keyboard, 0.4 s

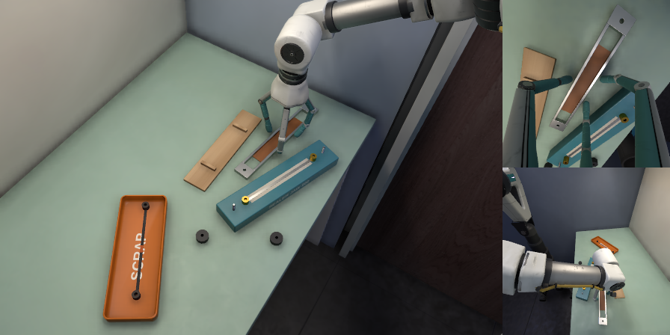R 120 862 701, 0 100 0, 77 0 -64, 64, tips 0 -39 200, 33 20 200, -33 19 199. Base. Camera 881, 4 82 58, 100 -5 0

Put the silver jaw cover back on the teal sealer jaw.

> f1 x1
